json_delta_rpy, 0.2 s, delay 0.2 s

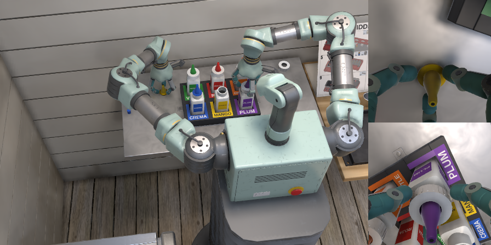R 434 -18 153, 0 0 -100, -52 85 0, 50, tips 0 -31 146, 30 18 146, -28 17 146. L 569 303 27, 0 0 -100, -66 -75 0, 34, tips 0 26 147, 21 -12 146, -22 -13 147. Base. Camera -661 318 1497, 58 -5 -81, -11 -99 -2

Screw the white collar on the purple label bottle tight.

{"right": {"position": {"x": 0.8, "y": 0.4, "z": -0.3}, "rotation": {"roll": 0.0, "pitch": -0.2, "yaw": 24.5}, "grip": 0.38, "thumb": {"thumb_x": 0.0, "thumb_y": -1.0, "thumb_z": 0.5}, "index": {"index_x": 1.1, "index_y": -0.4, "index_z": 0.2}}}
